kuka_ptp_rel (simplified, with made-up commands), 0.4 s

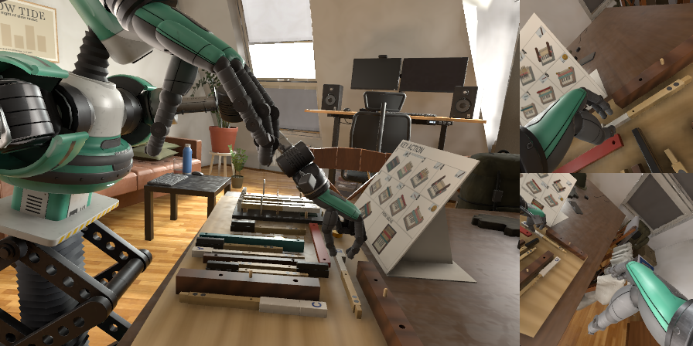R joints 120 98 -70 123 -88 88 -154, 418 -384 304, 1 0 -100, 100 -1 1, 96, tips 15 -12 123, 21 106 124, 4 106 125, -13 107 122, -28 104 102. L joints 114 8 -117 78 64 -57 84, 644 -41 53, 5 0 -100, -100 1 -5, 19, tips 14 -30 125, 24 -64 126, 6 -64 126, -10 -41 66, -21 -40 59. Torso joints 164. Base. Camera 486 -734 352, -4 98 -20, 100 5 5

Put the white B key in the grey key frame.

L: PTP_REL {A1 -2.81, A2 -1.00, A3 -0.60, A4 -1.78, A5 -2.11, A6 0.91, A7 1.83}
L: GRIP(19.9)
